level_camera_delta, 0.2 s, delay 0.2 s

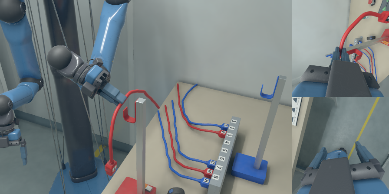R -496 860 832, 6 94 -34, -99 0 -16, 94. L -73 545 790, 82 49 -29, -39 85 35, 10. Base. Camera 1051, 1 56 83, 100 -1 0

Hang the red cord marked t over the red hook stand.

R501500500 L502539499500500500490 B500500500
